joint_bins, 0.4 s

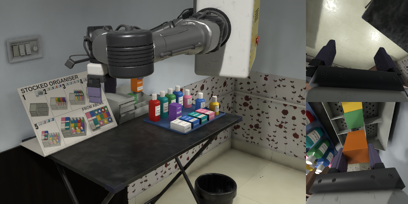R joints 77 60 -101 77 89 -67 -49, 541 -479 937, -1 0 -100, 92 -39 -1, 49. L joints 98 81 -101 138 88 -87 57, 331 342 1109, 0 0 -100, 0 -100 0, 94. Torso joints 436. Base. Camera -176 1343 1467, 31 -89 -33, -95 -32 -1

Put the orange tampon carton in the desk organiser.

114 120 129 114 127 140 123 127 128 128 128 128 128 128 128 255 128 128 128 128
